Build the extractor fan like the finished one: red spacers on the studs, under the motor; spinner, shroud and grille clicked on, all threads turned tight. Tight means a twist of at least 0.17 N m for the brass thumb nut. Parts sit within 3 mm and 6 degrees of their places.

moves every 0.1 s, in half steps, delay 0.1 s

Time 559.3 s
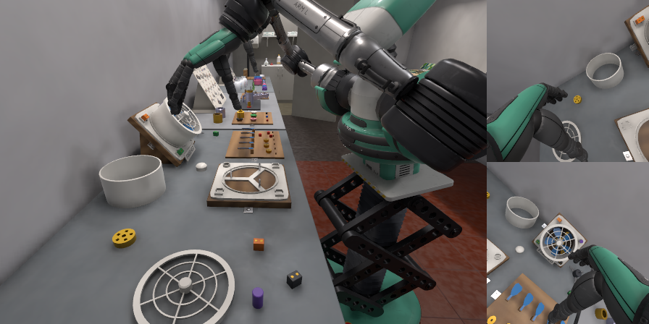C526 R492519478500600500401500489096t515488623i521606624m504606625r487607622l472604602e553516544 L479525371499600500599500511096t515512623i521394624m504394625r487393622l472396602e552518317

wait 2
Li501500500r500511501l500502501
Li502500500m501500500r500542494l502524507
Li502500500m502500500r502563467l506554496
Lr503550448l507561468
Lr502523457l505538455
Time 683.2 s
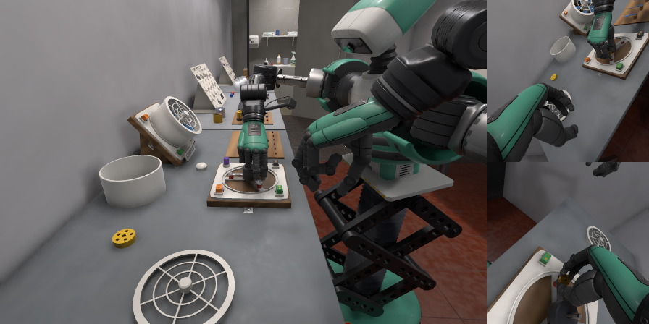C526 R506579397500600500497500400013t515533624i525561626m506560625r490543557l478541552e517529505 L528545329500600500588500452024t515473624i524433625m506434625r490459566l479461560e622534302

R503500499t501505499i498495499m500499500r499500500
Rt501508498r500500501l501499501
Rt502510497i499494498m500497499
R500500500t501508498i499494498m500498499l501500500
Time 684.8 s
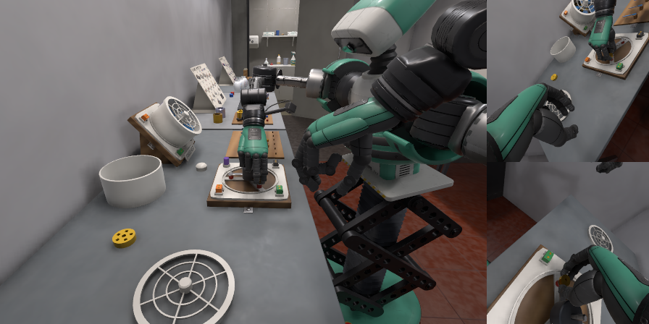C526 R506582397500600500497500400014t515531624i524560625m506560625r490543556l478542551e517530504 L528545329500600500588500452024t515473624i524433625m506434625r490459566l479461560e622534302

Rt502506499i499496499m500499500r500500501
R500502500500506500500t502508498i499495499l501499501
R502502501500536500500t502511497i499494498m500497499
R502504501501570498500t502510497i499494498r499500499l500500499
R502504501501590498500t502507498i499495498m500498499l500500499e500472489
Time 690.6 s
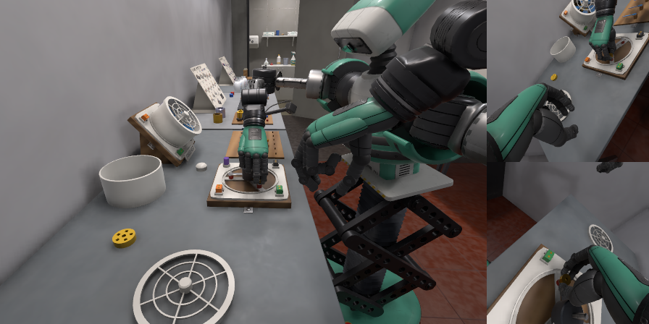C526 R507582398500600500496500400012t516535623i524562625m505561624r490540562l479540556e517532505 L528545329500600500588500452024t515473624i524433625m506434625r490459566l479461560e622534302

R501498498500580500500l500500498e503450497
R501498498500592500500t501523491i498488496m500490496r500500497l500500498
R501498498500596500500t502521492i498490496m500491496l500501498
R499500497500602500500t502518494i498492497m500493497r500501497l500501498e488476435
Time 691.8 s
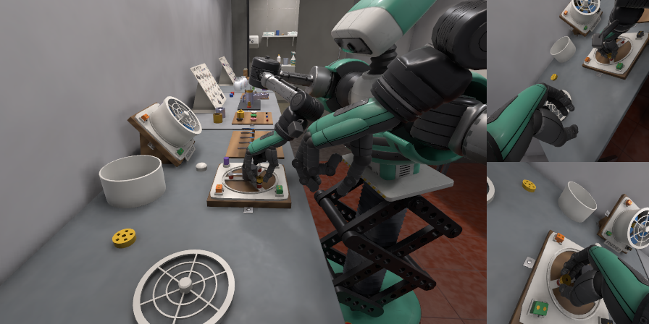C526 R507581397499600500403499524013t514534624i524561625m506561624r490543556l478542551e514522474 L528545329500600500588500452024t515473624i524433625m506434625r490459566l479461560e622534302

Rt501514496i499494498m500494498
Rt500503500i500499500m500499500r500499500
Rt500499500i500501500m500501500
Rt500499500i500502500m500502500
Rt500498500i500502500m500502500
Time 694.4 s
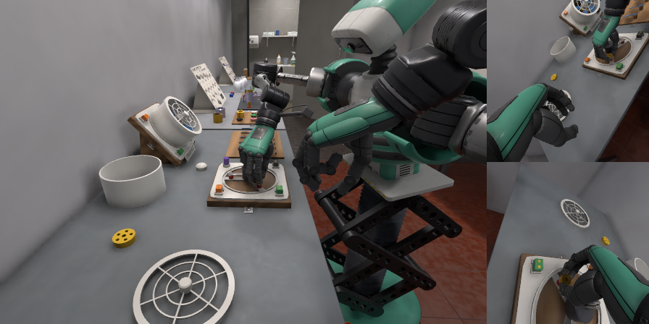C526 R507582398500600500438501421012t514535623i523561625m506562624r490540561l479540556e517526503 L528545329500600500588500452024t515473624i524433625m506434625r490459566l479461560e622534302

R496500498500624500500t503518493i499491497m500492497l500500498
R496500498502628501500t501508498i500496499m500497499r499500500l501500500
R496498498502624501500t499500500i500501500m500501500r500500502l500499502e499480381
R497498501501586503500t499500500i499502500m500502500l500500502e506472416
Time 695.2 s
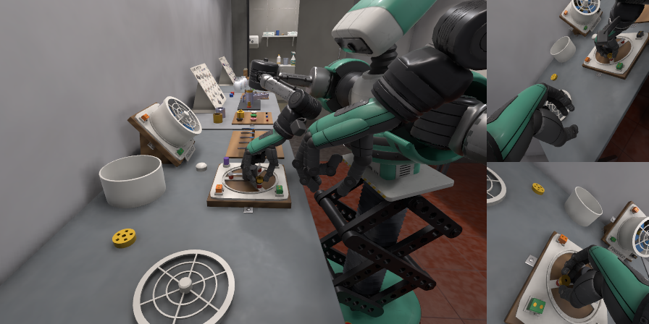C526 R507581397500600500400500506019t515530624i523565625m506565624r490540561l479540556e514524477 L528545329500600500588500452024t515473624i524433625m506434625r490459566l479461560e622534302

R499500502499376502500i500499500m500499500
R499498502497380501500i500499500
R500498500497386501500e517518580
R500498500497394501500t500497501i500497500m500497501r500500505l500499504e515506554
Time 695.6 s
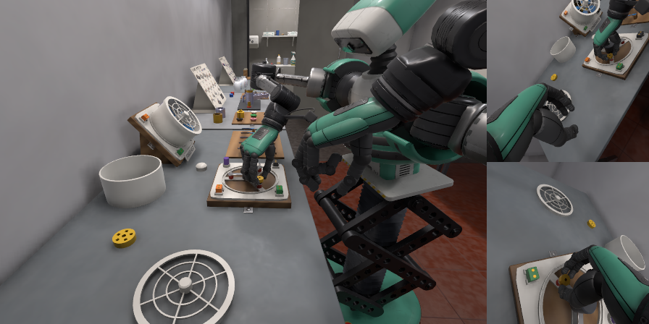C526 R507582398500600501429501429019t515531623i523564625m506564624r490541561l479540556e515527498 L528545329500600500588500452024t515473624i524433625m506434625r490459566l479461560e622534302

R500498500497402501500t501505499m500498500r500500504l500499503
R498498499496406498500t502517495i499493498m500493497r500500501l501500500
R501498498496432498500t503526490i498488496m500490495r500500497e498520499
Rt502523491l501501497
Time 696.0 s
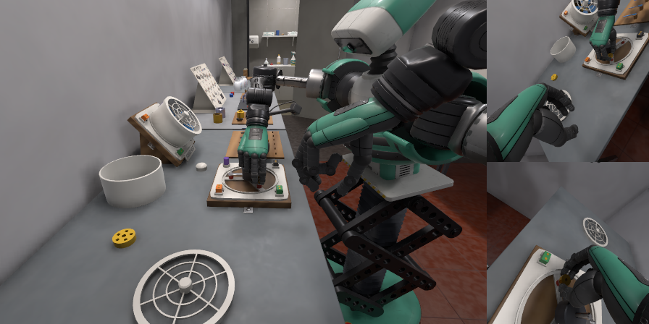C526 R507582398501600501490501400014t516533623i523562625m506561624r490540564l479539558e517530505 L528545329500600500588500452024t515473624i524433625m506434625r490459566l479461560e622534302

R501498498499520502500t502523491i498488496m500490496r500500497
R503498499500562500500t501523491r499500497l500500498e503480503
R503500499500586500500l500500498e498510495
R501500498500602500500r500500497l500500498e489536474
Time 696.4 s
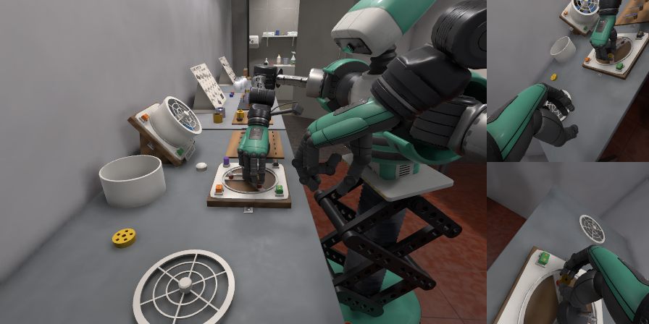C526 R507582398500600500470500405012t515534623i523562625m506561624r490540560l479540555e517529505 L528545329500600500588500452024t515473624i524433625m506434625r490459566l479461560e622534302

R499500497500614500500
R499500497500622500500t503521492m499491496r500501498l500501498
R499498497502626501500t502517494i499491497m499493497e483478394
R496498498502626501500t501507498i500497499m500497499r499500500l501500500e490476381
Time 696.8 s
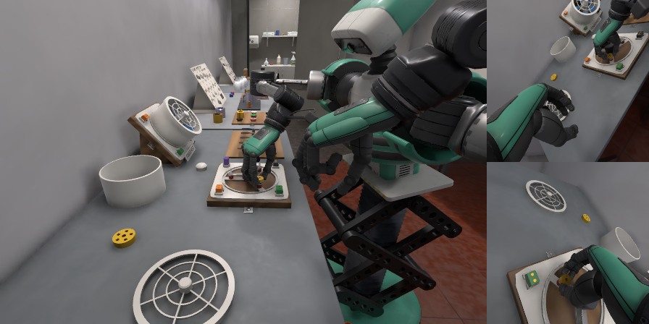C526 R507582397501600499410501456012t515534623i523562625m506561624r490541558l478541552e514533496 L528545329500600500588500452024t515473624i524433625m506434625r490459566l479461560e622534302

R498498499504622502500t500499500i500501500m501500500r500499501l500499501e501456382
R498498499503582503500i499502500m501502500e507452419
R499498502503530503500t500499500i499502500m500502500e507462466
R498498504499464502500i500502500m500502500
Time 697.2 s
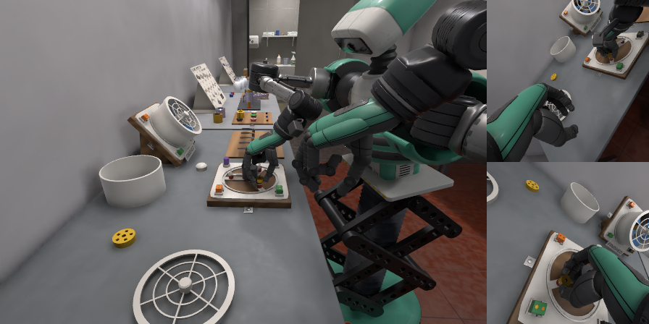C526 R507581397500600500403500523017t514531624i523563625m506562624r490540558l478540553e513525475 L528545328500600500588500452024t515473624i524433625m506434625r490459566l479461560e622534302

R499500502500410500500i500501500m500501500
R497500501500380500500
R499500502499374502500t500501499i500499500
R499500502497382501500e515518599
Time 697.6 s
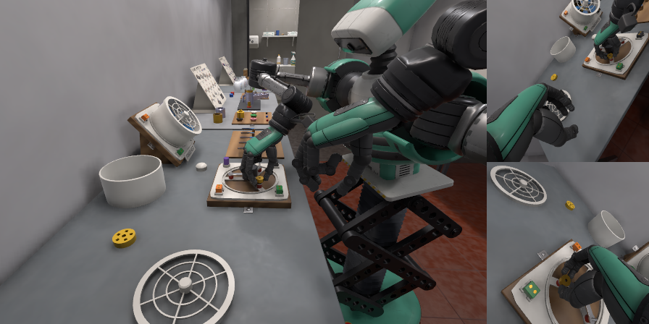C526 R507582397501600501408501461019t515530624i523565625m506564624r490540558l478540553e514524488 L528545329500600500588500452024t515473624i524433625m506434625r490459566l479461560e622534302

R500498500497390501500
R500498500497396501500t500497501i500497500m500497501r500500508l501499507e515506554
R500498500497400501500t501506499i500497499m500498499r500500507l501499506
R498496499496408500500t502516495i499493498m499493497r500501502l501500502
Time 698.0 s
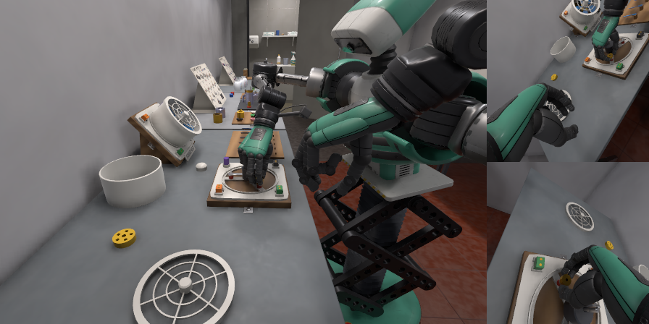C526 R507582397500600501461501408018t515530623i523563625m506563625r490539563l479539557e517527504 L528545329500600500588500452024t515473624i524433625m506434625r490459566l479461560e622534302

R501498498496436498500t503525491i498489496m499490495r500500497l501500497
R501498498498474499500r500500497
R501498498500522500500t501523491i498488496m500491496r500500497l500500498
R501498498500562500500m500491497r500500497l500500498e506452502
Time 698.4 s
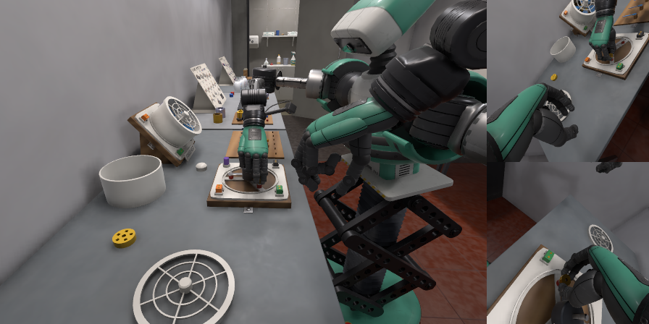C526 R507582398501600500495500400013t517533623i523562624m505560623r490540562l479539555e517531505 L528545329500600500588500452024t515473624i524433625m506434625r490459566l479461560e622534302

R501498498500584500500l500501498
R501498498502594501500t501523491r500501497l501501498
R498500499502598501500e492468451
R498500499500606500500m500490496l500501498
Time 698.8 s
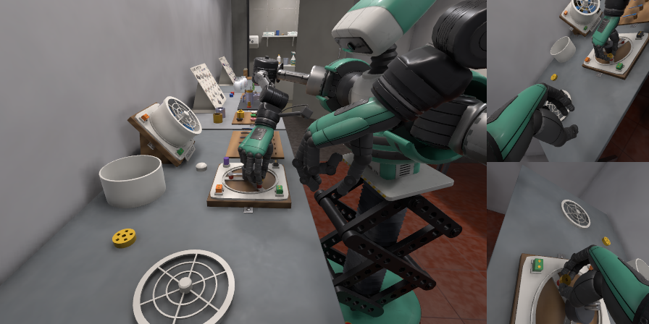C526 R507582397501600500440501420013t516534623i523562625m505561624r491540558l479540553e517523503 L528545329500600500588500452024t515473624i524433625m506434625r490459566l479461560e622534302

R498500499502616501500
R496498498502624501500t501522491m500491496r499501499e491482386
R496498498501626503500
R498498499503600503500i499489496m500492496r499501499l500501499
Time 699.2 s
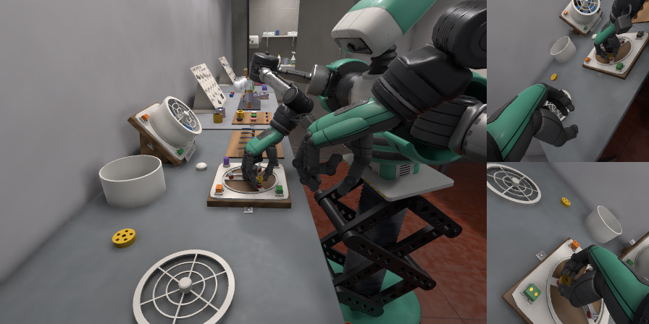C526 R507581397501600499400501490013t516533623i523561624m505560624r490541557l479541551e515519486 L528545329500600500588500452024t515473624i524433625m506434625r490459566l479461560e622534302

R498498499504552502500
R497498501502516501500t501521492r500502499
hold
hold
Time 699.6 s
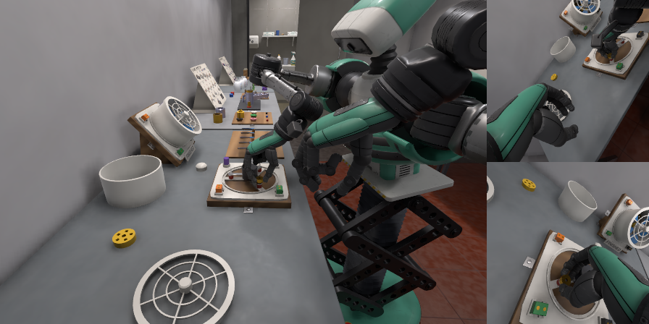C526 R507581397500600500403500524012t515533623i524561624m505561624r490543556l478542551e515519473 L528545329500600500588500452024t515473624i524433625m506434625r490459566l479461560e622534302

Rt501511497i499495499m500496499r500499500
Rt500501500i499500500m500499500
Rt500499500i500501500m500501500
Rt500499500i500502500m500502500
Rm500502500
Rt500500499
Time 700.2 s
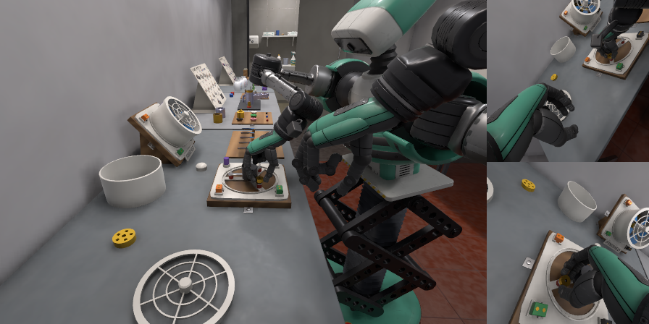C526 R506581397500600500403500524017t515530624i524562625m505562624r490542556l478542551e515519473 L528545329500600500588500452024t515473624i524433625m506434625r490459566l479461560e622534302

R499500502500474500500
R499500502500426500500i500499500e498488573
R499500502498390499500
R501500503498376499500t499502500e507506620
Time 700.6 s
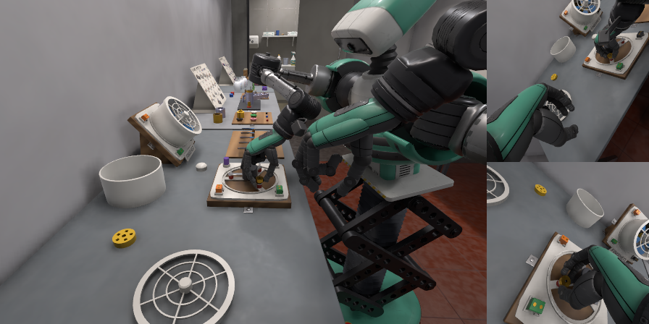C526 R506581397500600500400500502019t515529623i524563625m505563624r490542556l478542551e514519479 L528546328500600500588500452024t515473624i524433625m506434625r490459566l479461560e622534302

R501500503498378499500
R502500501497388501500e515512584
R503500499497396501500t500498501i500502501m501499501r500498510l501497509e515500558
R500498500497404501500t501502500i499499500m501499500
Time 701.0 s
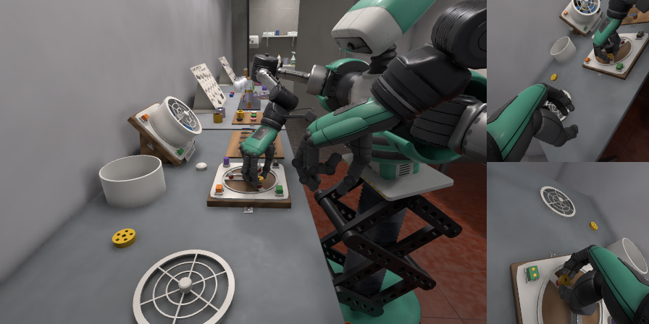C526 R507582397500600501432501427018t514531623i524563625m505563624r490542556l478542551e516520500 L528545329500600500588500452024t515473624i524433625m506434625r490459566l479461560e622534302

R498496499497410501500t502513497i499493498m500494498r500500506l500499505e502520520
R498498499498422499500t503525492i498487496m499489495r500501498l500501498
R501498498498452499500t503524491i498486495m499488495r500500497
R501498498498490499500t502524490i498486495r500500497
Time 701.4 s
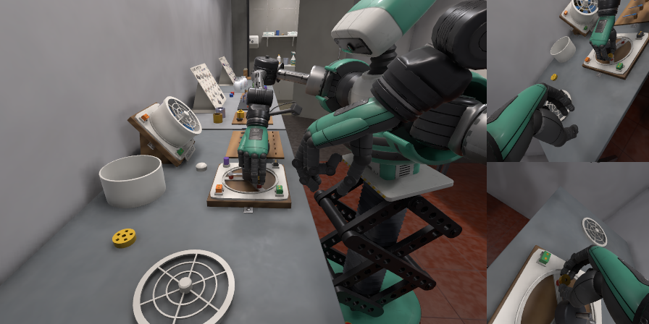C526 R506582398500600501489501401013t516533623i524562625m506560624r490541564l479539557e517524504 L528545329500600500588500452024t515473624i524433625m506434625r490459566l479461560e622534302

R501498498498534499500i498486495r500500497l501501498
R503498499500566500500l501501498
R503500499500586500500t501522492i498488496m500491497r500501497l500501498e499488487
R501500498500598500500t501519493m501492497l500500498e488524471
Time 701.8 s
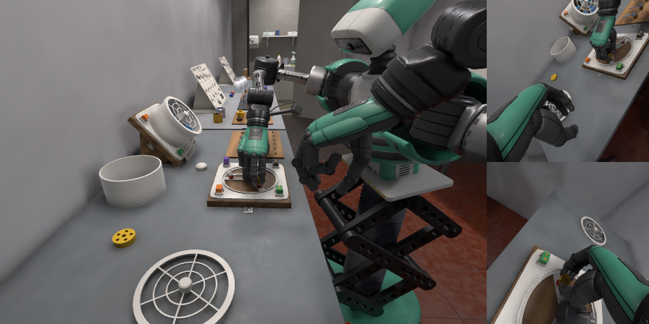C526 R507582398500600500473500404012t516534623i524561625m505560624r490541560l479540554e518521505 L528545329500600500588500452024t515473624i524433625m506434625r490459566l479461560e622534302

R499500497500606500500t501516494i498490497m501493497r500501497l500500498
R499500497500616500500t501513496i498492498m500494498l500501498
R499498497502624501500t501510497i498495498m500496498l500501499
R497498497502626501500t500504499i499498499m500498499r500500501e490492381
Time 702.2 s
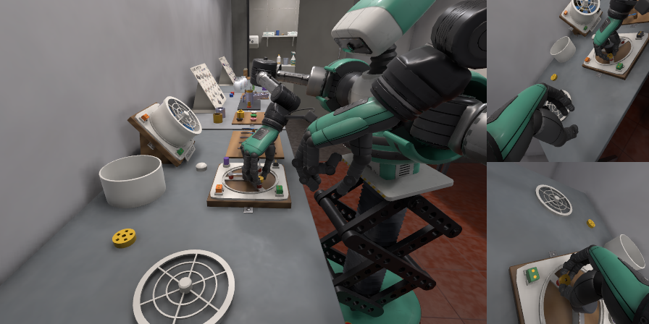C526 R507582397501600500416500446013t515533623i525561625m506560625r490542557l479541552e515523495 L528545329500600500588500452024t515473624i524433625m506434625r490459566l479461560e622534302

R498498499502622501500t500501500i501500500m500501500l500499501
R500498500501582503500t501500499i501502500
R499498502501530503500t502500499m500502500
R497500501500462500500t502499500i500503500m500502500e500492532
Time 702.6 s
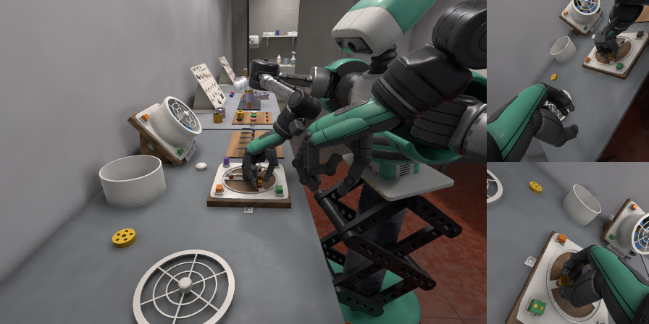C526 R507581397500600499402500521016t513531624i525562625m506562625r490542558l478541552e514524475 L528545329500600500588500452024t515473624i524433625m506434625r490459566l479461560e622534302

R499500502500410500500t502499500m500503500
R499500502500382500500m500502500e504498612
R501500503499376502500
R501500503499382502500r500500501l501500501e515516601
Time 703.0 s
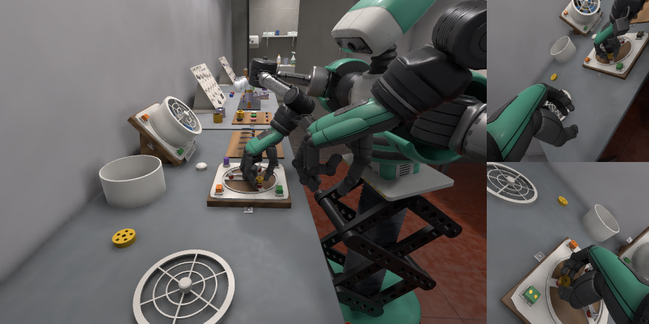C526 R506581397501600500404501472021t515529624i525565625m506564625r490542558l478541552e514523488 L528545329500600500588500452024t515473624i524433625m506434625r490459566l479461560e622534302

R502500501497388501500e517508574
R500500500498396499500t500503501i499496501m500497501r500499508l501499507e515494552
R498498499497404501500
R498498499497410501500t500503501i499497500m500497500l500499505
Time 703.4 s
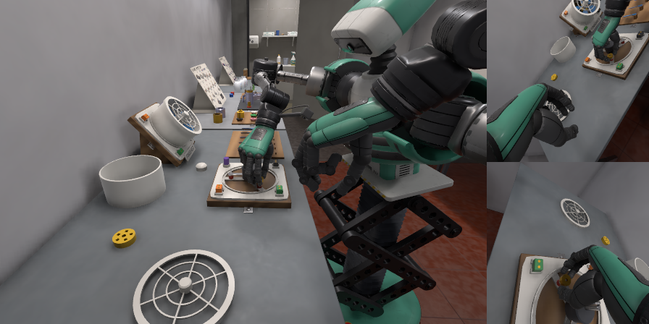C526 R507582397500600501454501411020t515529624i525564625m506564625r491541560l479540554e517524503 L528545329500600500588500452024t515473624i524433625m506434625r490459566l479461560e622534302

R501498498496436498500t500507498i499496498m500496498
Rt501516495i498491497m500493497r500500497l500500498
R500500500500518500500t501516494m500494497e503482503
R500500500500558500500t500514495m500494498l501500497
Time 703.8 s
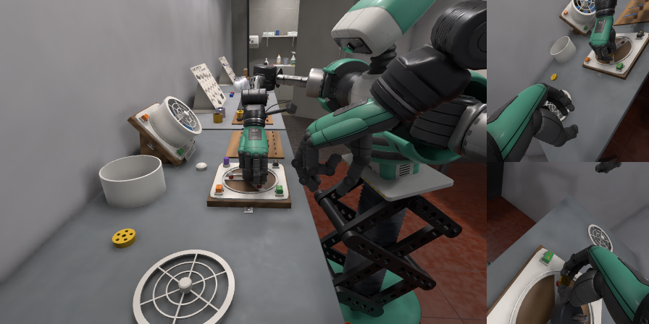C526 R507582397500600500497500400014t516531624i524561625m506561625r490541565l479539559e517529505 L528545329500600500588500452024t515473624i524433625m506434625r490459566l479461560e622534302

R502500501500582500500t500512496i499493498m500495498r500500497l501501497e500496496
R500500500500598500500e489544480
R498500499501612498500t502511497r499500497l500500498
R498500499501622498500i499494498r499500497l500500498
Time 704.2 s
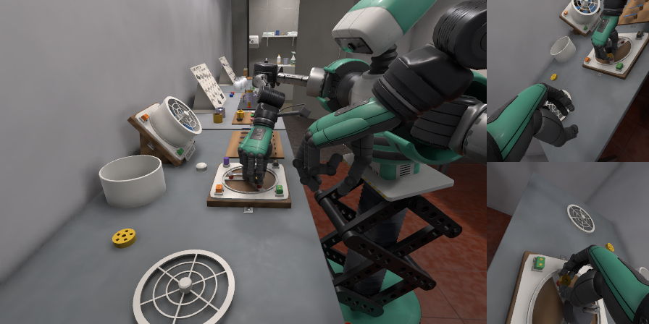C526 R507582397500600500447500415014t514532624i524561625m506561625r491541561l479540555e516529504 L528545329500600500588500452024t515473624i524433625m506434625r490459566l479461560e622534302

R498498499502626501500t501509498i499495499m500496499r500500498
R498498499502626501500t500504499i499498500m500499500r501500500l500501500
R501498498502622501500t499500500i500501500m500501500r500500502l500500501e500472379
R500498500503586499500i500502500m500502500e508454412
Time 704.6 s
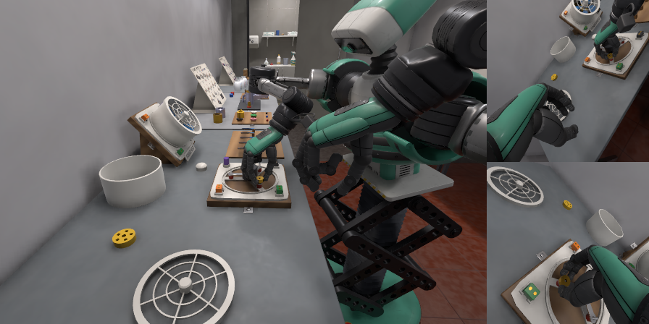C526 R506581397500600499401500486015t515530624i524560626m507560625r491540559l479540553e513529485 L528545329500600500588500452024t515473624i524433625m506434625r490459566l479461560e622534302

R499498502504536502500t501499500i500503500m500502500r500500501
R500500504502470501500i500503500m500502500e502476527
R499502502501412498500t501499499i500503500m500503500
R499502502501382498500m500502500
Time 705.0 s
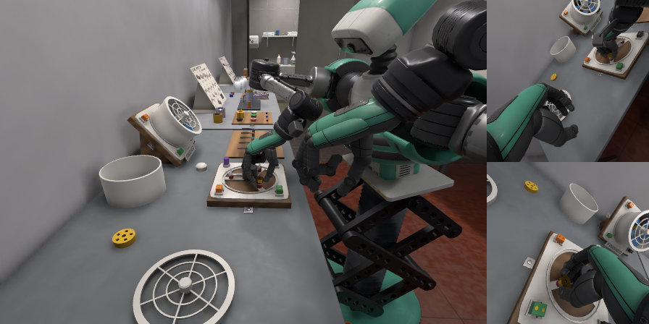C526 R506581397499600500401499515020t514529625i524563626m507563625r491540561l479540554e514523476 L528546328500600500588500452024t515473624i524433625m506434625r490459566l479461560e622534302

R501502503500374500500
R502500501497380501500l501500501
R502498501497388501500i500501500m500501500r500500502l501499502
R502498501497394501500t500503501i500496500m500496500r499500506l500499505e515508554
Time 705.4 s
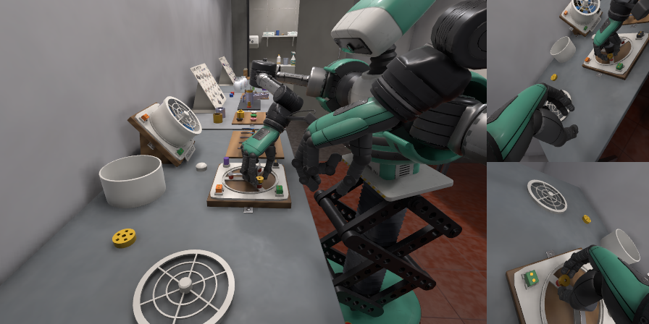C526 R506582397500600501423501436022t515528624i524565626m507565625r491540561l479540555e515525498 L528545329500600500588500452024t515473624i524433625m506434625r490459566l479461560e622534302

R500498500498400499500
R498498499496406498500t500504501
R501498498496434498500t501503499i499497499m500499499r500500501e498524504
Rt501509497i499495498m499496498r500500497l500501498
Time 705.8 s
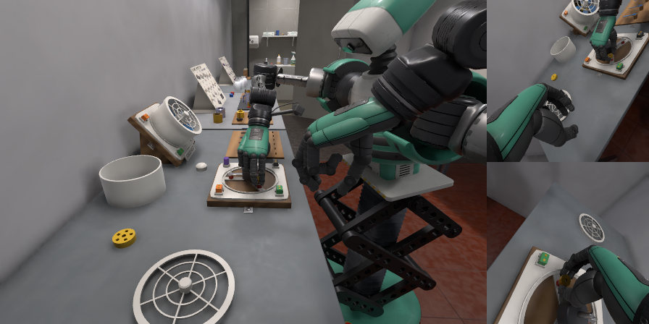C526 R507582397500600501484501401017t515530625i524562626m507562625r490540566l479539559e517529505 L528545329500600500588500452024t515473624i524433625m506434625r490459566l479461560e622534302

R501498498499516502500t501511496i499494498l501500497
R500500500500556500500t501513496i499493498m500495498r500500497l501501497
R500498500500580500500t502520493i498491497m500493497r500500497l501501498e505448493
R500498500500590500500t502520492i498490496m500492496r500500497l501500498
